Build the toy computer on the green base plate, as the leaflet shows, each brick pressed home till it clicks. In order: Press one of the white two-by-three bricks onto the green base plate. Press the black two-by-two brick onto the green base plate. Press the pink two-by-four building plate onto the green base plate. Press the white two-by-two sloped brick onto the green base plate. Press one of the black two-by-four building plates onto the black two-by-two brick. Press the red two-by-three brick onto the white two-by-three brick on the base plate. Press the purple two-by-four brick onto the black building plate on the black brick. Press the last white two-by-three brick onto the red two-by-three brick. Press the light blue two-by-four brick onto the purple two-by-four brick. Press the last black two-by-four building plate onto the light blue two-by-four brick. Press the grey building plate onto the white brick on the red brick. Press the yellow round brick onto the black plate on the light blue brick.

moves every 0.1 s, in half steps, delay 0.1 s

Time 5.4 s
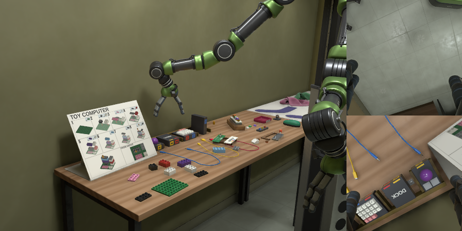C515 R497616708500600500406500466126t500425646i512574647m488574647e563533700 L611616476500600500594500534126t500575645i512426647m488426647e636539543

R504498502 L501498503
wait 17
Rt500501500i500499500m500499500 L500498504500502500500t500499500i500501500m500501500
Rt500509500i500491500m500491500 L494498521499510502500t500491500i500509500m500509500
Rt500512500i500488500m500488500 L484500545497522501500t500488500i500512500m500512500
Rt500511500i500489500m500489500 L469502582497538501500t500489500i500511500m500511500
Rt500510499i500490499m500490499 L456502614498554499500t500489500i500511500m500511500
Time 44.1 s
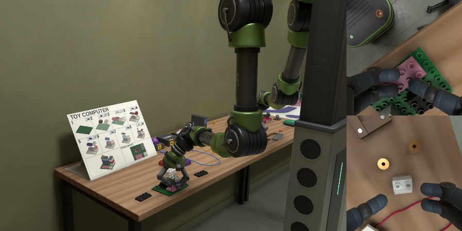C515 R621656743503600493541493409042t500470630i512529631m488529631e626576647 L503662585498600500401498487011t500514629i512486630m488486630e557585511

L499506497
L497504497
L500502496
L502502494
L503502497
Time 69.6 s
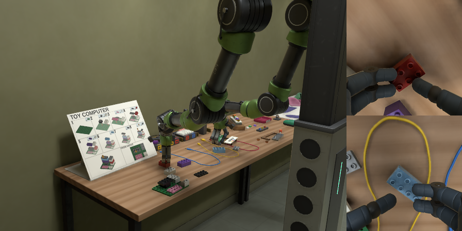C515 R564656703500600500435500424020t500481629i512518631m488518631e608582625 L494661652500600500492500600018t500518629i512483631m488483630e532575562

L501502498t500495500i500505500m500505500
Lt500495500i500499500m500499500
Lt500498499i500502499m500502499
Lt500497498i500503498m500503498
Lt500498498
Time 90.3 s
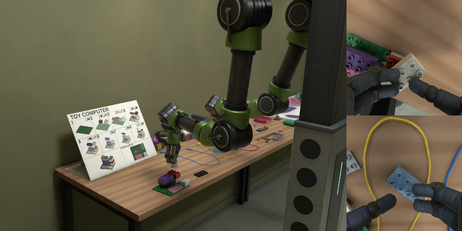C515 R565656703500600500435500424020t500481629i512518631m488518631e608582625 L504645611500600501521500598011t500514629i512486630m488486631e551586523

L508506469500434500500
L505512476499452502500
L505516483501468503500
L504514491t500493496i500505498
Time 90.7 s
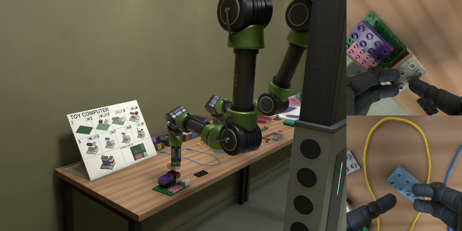C515 R564656703500600500435500424020t500481629i512518631m488518631e608582625 L505647607499600500489499599011t500514629i512486630m488486631e555586517

L502508494500492500500
hold
hold
hold
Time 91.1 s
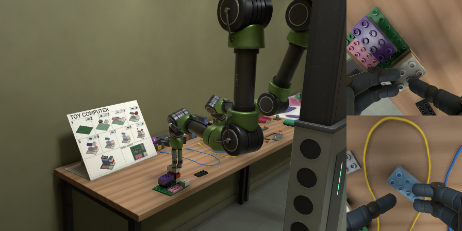C515 R564656703500600500435500424020t500481629i512518631m488518631e608582625 L505648607499600500486500599011t500514629i512486631m488486631e555586517

L501502498505500498500
L503504499508498497500
L503508499508498497500
L501508498
hold
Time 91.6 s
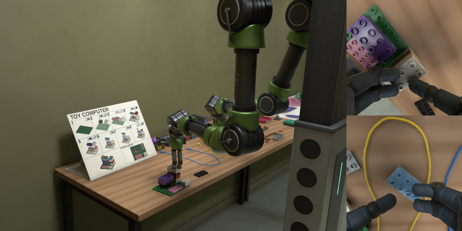C515 R564656703500600500435500424020t500481629i512518631m488518631e608582625 L505649607501600504485497599011t500514629i512486631m488486631e556586516

L499504497
hold
L502502496
L505502498
L504502500
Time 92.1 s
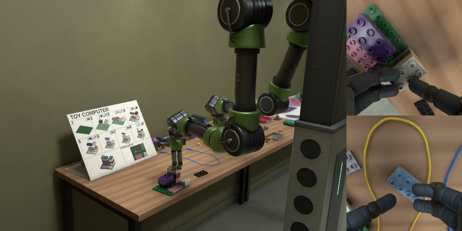C515 R565656703500600500435500424020t500481629i512518631m488518631e608582625 L505649607501600504486496599011t500514629i512486631m488486631e556586516

L504502502
L499502502
L501506498
L502512496
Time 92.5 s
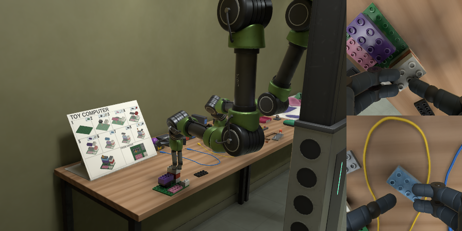C515 R564656703500600500435500424020t500481629i512518631m488518631e608582625 L505649607501600504485496599011t500514629i512486631m488486631e556586516

L503518493
L502522490
L502524490
L505528489
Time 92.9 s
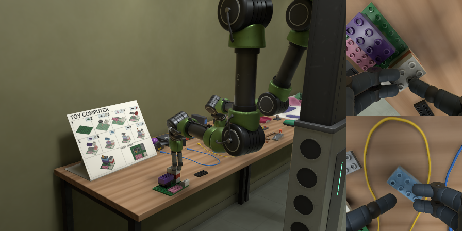C515 R565656703500600500435500424020t500481629i512518631m488518631e608582625 L505650607501600505485495599011t500514628i512486630m488486630e556585516

L505532489
L505536487
hold
hold
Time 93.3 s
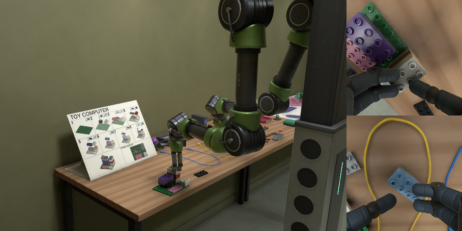C515 R565656703500600500435500424020t500481629i512518631m488518631e608582625 L505651607500600506485494599011t500515627i512486629m488486629e556585516

hold
R496512498 L504524491t500495499i500504499m500504499
R496526498 L503512493t500498500i500502500m500502500
R496532498 L502504496t500501500i500499500m500499500
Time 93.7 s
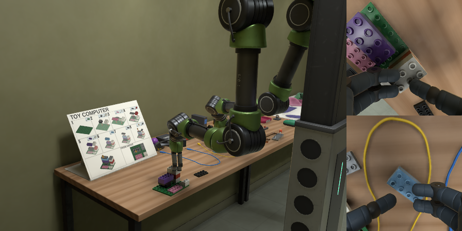C515 R565658703500600500435500424020t500481629i512518631m488518631e607582626 L505651607500600506485495599012t500515626i512487629m488486629e556586516

R498528499 L501496498t500501500
R501516498 L501492498
R502508496t500504501i500495500m500495500 L501488498
R503504497 L494480489t500501501i500498501m500498501
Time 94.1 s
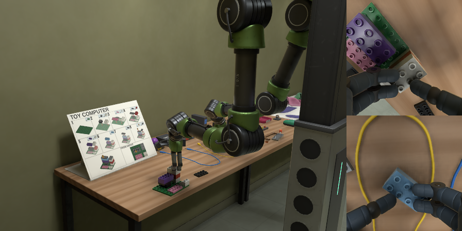C515 R564661703500600500435500424018t500482629i512518631m488517631e607581626 L505650607501600504485496599013t500516626i512486629m488486629e556586516

Rt500505500i500495500m500495500 L482474475498498499500t500502502i500497501m500497501
Rt500501500i500495500m500495500 L454478449498492499500t500502502
Rt500502499i500499499m500499499 L426488421498486499500t500502502i500498501m500498501
Rt500504497i500497498m500498498 L405500399497482501500
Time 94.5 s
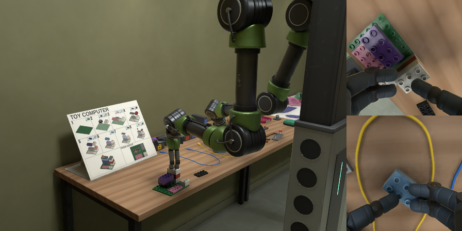C515 R564661703500600500435500424012t500484630i512514631m488513631e607581626 L499647600501600503482497598018t500518628i512483630m488483630e558585515

Ri500498498 L394506388497482501500t500501501i500499501
Ri500497498m500497499 L391508385497482503500t500501501
Rt500504499 L392510383497482503500
L393510386495482502500
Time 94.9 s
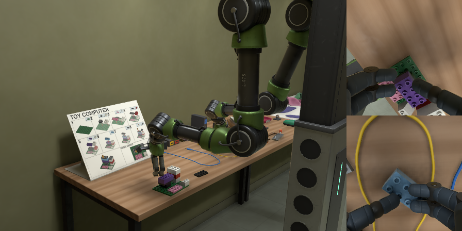C515 R564662703500600500435500424011t500486628i512514631m488514630e607581626 L482648582501600503472498596019t500519629i512482630m488483630e559585517

Rt500505498i500495498m500496498 L397508392496482500500
L414508409496484500500
Rt500506497m500495497 L433506430
L463504457497494501500
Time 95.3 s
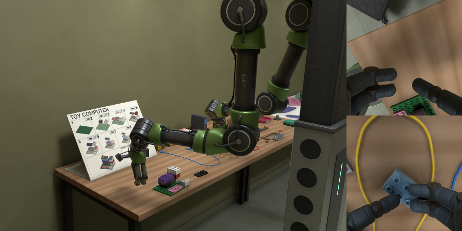C515 R564661703500600500435500424011t500486629i512514631m488514630e607581626 L467650566501600501463499593019t500519629i512482631m488483630e555586521

hold
L497500492
hold
hold
hold
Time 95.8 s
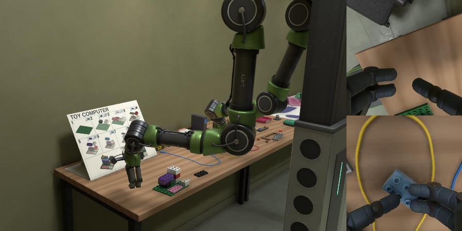C515 R564661703500600500435500424011t500486629i512514631m488514630e607581626 L465650563500600500462500593019t500519629i512482631m488483630e554586521

hold
L502498501
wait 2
R494484487500498500500
R484466470500494500500
R461450437500486500500
R439444404500478500500 L503500499
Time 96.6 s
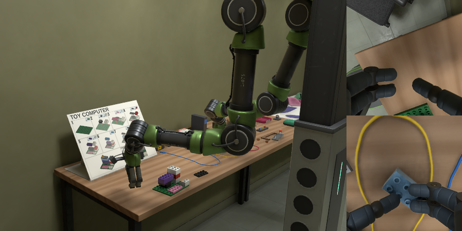C515 R563659701500600500436500423011t500486629i512514631m488514630e608582623 L465650563500600500462500593019t500519629i512482631m488483630e554586521

R423446376500472500500
R413450363500470500500
R409454357500468500500
R407460357497468501500
